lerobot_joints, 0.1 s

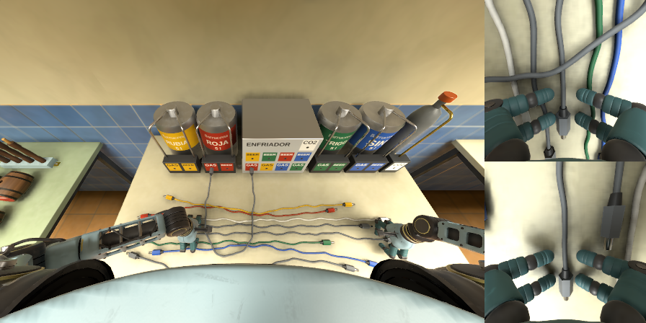R joints 19 87 -82 82 101 -28 -9, 223 -565 -8, 0 0 -100, 100 -7 0, 26, tips 19 -21 109, 19 21 109, -19 21 109, -19 -21 109. L joints 11 54 -69 117 30 -70 63, 243 198 -7, 0 0 -100, -100 4 0, 25, tips 19 20 109, 19 -21 109, -19 -20 108, -19 20 109. Torso joints 868. Base. Head 0 56. Camera 121 0 716, 56 0 -83, 0 -100 0
{"right_j1.pos": 19.2, "right_j2.pos": 87.4, "right_j3.pos": -82.1, "right_j4.pos": 81.9, "right_j5.pos": 100.6, "right_j6.pos": -27.7, "right_j7.pos": -8.5, "right_grip.pos": 23, "right_thumb_x.pos": 18.6, "right_thumb_y.pos": -20.8, "right_thumb_z.pos": 108.7, "right_index_x.pos": 18.6, "right_index_y.pos": 21.1, "right_index_z.pos": 108.6, "right_middle_x.pos": -18.6, "right_middle_y.pos": 20.9, "right_middle_z.pos": 108.5, "right_ring_x.pos": -18.6, "right_ring_y.pos": -20.6, "right_ring_z.pos": 108.6, "left_j1.pos": 10.8, "left_j2.pos": 54.4, "left_j3.pos": -68.7, "left_j4.pos": 116.9, "left_j5.pos": 29.8, "left_j6.pos": -69.8, "left_j7.pos": 62.7, "left_grip.pos": 23, "left_thumb_x.pos": 18.6, "left_thumb_y.pos": 20.5, "left_thumb_z.pos": 109.0, "left_index_x.pos": 18.6, "left_index_y.pos": -20.9, "left_index_z.pos": 109.0, "left_middle_x.pos": -18.6, "left_middle_y.pos": -20.4, "left_middle_z.pos": 108.1, "left_ring_x.pos": -18.6, "left_ring_y.pos": 20.5, "left_ring_z.pos": 108.9, "t1.pos": 868.2, "forward.pos": 0.0, "left.pos": 0.0, "turn_left.pos": 0.0, "pan.pos": 0.0, "tilt.pos": 56.0}

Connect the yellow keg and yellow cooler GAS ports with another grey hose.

{"right_j1.pos": 19.2, "right_j2.pos": 86.9, "right_j3.pos": -82.1, "right_j4.pos": 81.5, "right_j5.pos": 100.6, "right_j6.pos": -27.7, "right_j7.pos": -8.5, "right_grip.pos": 24, "right_thumb_x.pos": 18.6, "right_thumb_y.pos": -21.3, "right_thumb_z.pos": 109.4, "right_index_x.pos": 18.6, "right_index_y.pos": 21.8, "right_index_z.pos": 109.2, "right_middle_x.pos": -18.6, "right_middle_y.pos": 21.0, "right_middle_z.pos": 109.1, "right_ring_x.pos": -18.6, "right_ring_y.pos": -21.8, "right_ring_z.pos": 109.3, "left_j1.pos": 10.9, "left_j2.pos": 53.9, "left_j3.pos": -68.9, "left_j4.pos": 116.0, "left_j5.pos": 29.7, "left_j6.pos": -69.6, "left_j7.pos": 62.4, "left_grip.pos": 23, "left_thumb_x.pos": 18.6, "left_thumb_y.pos": 21.0, "left_thumb_z.pos": 108.7, "left_index_x.pos": 18.6, "left_index_y.pos": -21.0, "left_index_z.pos": 109.3, "left_middle_x.pos": -18.6, "left_middle_y.pos": -21.3, "left_middle_z.pos": 109.1, "left_ring_x.pos": -18.6, "left_ring_y.pos": 21.6, "left_ring_z.pos": 109.1, "t1.pos": 867.0, "forward.pos": 0.1, "left.pos": 0.0, "turn_left.pos": 0.0, "pan.pos": 0.0, "tilt.pos": 56.0}
